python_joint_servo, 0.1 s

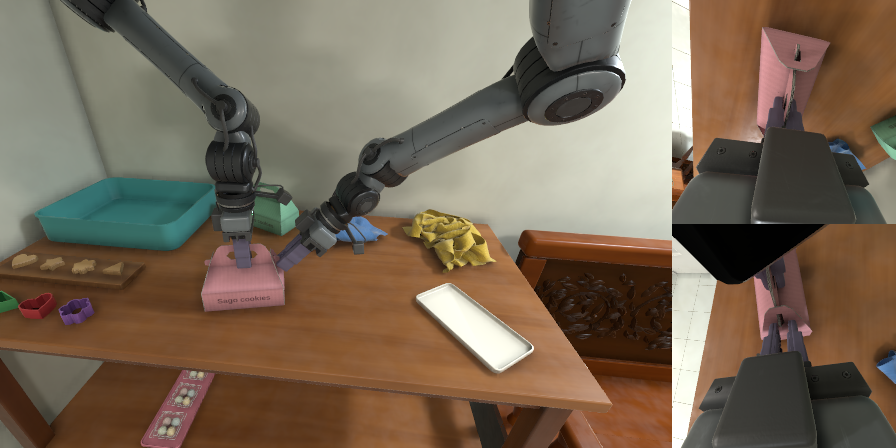R joints 46 31 -98 83 -34 10 22, 321 -10 84, -22 67 -71, 95 30 0, 14. L joints 71 12 -128 100 -51 -25 -77, 293 67 94, 0 0 -100, 95 31 0, 6. Torso joints 612. Base. Camera -198 -188 474, 87 12 -48, 16 -99 4
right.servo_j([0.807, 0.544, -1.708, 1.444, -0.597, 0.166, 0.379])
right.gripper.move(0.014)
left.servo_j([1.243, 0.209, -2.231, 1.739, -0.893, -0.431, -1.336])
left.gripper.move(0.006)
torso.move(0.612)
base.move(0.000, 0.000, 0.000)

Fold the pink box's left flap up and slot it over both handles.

right.servo_j([0.805, 0.540, -1.708, 1.446, -0.594, 0.163, 0.380])
left.servo_j([1.244, 0.208, -2.230, 1.739, -0.892, -0.431, -1.335])
left.gripper.move(0.004)
